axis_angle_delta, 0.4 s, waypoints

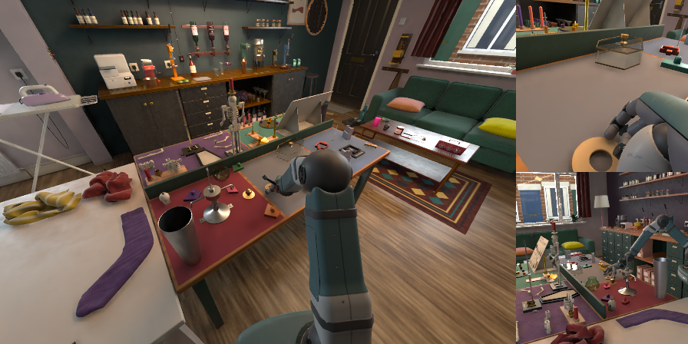R 702 2 805, 38 44 -82, 77 -64 1, 33, tips 18 14 112, 16 79 111, 6 44 74. Camera 25 161 1455, 78 -11 -62, -14 -99 0

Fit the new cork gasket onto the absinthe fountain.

position: 0.0 -0.3 -0.2; rotation: 0.00 0.20 -0.98 0.5; gripper: 1.8; thumb: -0.2 0.4 -0.2; index: 0.0 -0.3 -0.1; middle: 0.0 0.0 -0.3
